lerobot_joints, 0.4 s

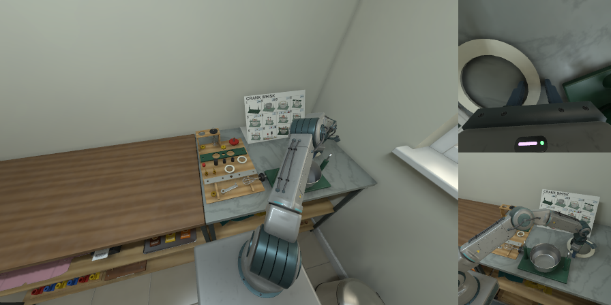R joints 36 64 -27 59 28 62 48, 502 -509 14, 0 -1 -100, -93 36 -1, 42. Torso joints 534. Base. Head -14 46. Camera 2 130 696, 68 -17 -72, -25 -97 0
{"j1.pos": 36.4, "j2.pos": 64.0, "j3.pos": -27.3, "j4.pos": 59.3, "j5.pos": 27.7, "j6.pos": 61.9, "j7.pos": 48.1, "grip.pos": 38, "t1.pos": 533.6, "forward.pos": 0.0, "left.pos": 0.0, "turn_left.pos": 0.0, "pan.pos": -14.2, "tilt.pos": 45.8}

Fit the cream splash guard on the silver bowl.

{"j1.pos": 36.4, "j2.pos": 64.1, "j3.pos": -27.3, "j4.pos": 59.2, "j5.pos": 27.7, "j6.pos": 61.9, "j7.pos": 48.1, "grip.pos": 13, "t1.pos": 533.6, "forward.pos": 0.0, "left.pos": 0.0, "turn_left.pos": 0.0, "pan.pos": -14.2, "tilt.pos": 45.7}
